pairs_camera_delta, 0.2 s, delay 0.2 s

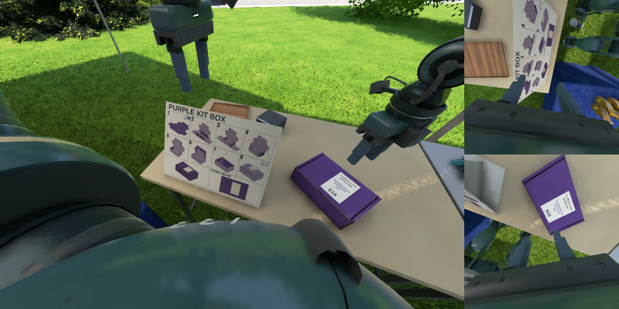R 318 5 376, 0 66 75, 96 -20 18, 44. L -81 -168 343, 1 65 76, -44 68 -58, 60. Base. Head 26 49. Camera 560, 0 -66 -75

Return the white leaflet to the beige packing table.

done
